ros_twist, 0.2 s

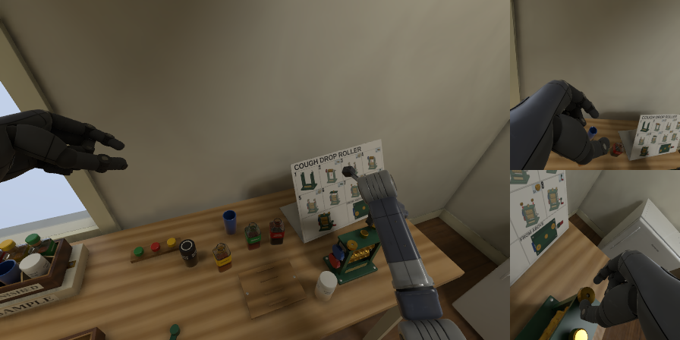R 583 -346 189, 1 0 -100, 49 -87 0, 15, tips 21 31 123, 14 80 126, 6 44 71, -10 41 63, -21 40 56. L 374 205 573, 41 -71 -57, -87 -50 0, 19, tips 15 -23 124, 15 -70 126, 6 -44 74, -10 -40 66, -21 -39 59. Base. Camera 119 5 754, 78 3 -63, 4 -100 0

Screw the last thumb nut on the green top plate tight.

right_twist: {linear: {x: -0.001, y: 0.004, z: 0.023}, angular: {x: 0.00, y: 0.00, z: 0.00}}
right_gripper: {position: 0.026}
right_thumb: {thumb_x: -0.021, thumb_y: -0.031, thumb_z: 0.000}
right_index: {index_x: 0.011, index_y: -0.060, index_z: 0.000}
right_middle: {middle_x: 0.000, middle_y: 0.000, middle_z: 0.019}
right_ring: {ring_x: 0.001, ring_y: 0.000, ring_z: 0.008}
right_little: {little_x: 0.000, little_y: 0.000, little_z: 0.000}
left_twist: {linear: {x: 0.004, y: 0.002, z: -0.001}, angular: {x: 0.00, y: 0.00, z: 0.00}}
left_gripper: {position: 0.019}
left_thumb: {thumb_x: 0.000, thumb_y: 0.000, thumb_z: 0.000}
left_index: {index_x: 0.000, index_y: 0.000, index_z: 0.000}
left_middle: {middle_x: 0.000, middle_y: 0.000, middle_z: 0.000}
left_ring: {ring_x: 0.000, ring_y: 0.000, ring_z: 0.000}
left_little: {little_x: 0.000, little_y: 0.000, little_z: 0.000}
cmd_vel: {linear: {x: -0.002, y: 0.001}, angular: {z: 0.00}}
